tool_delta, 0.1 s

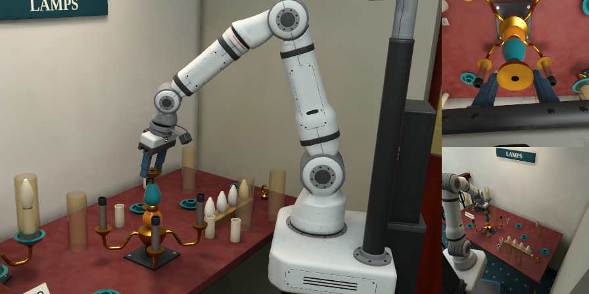R -176 535 1446, -22 97 13, -51 0 -86, 53. Camera 809, 1 30 95, 100 -4 0

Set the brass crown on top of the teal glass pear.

R504500514500500500495
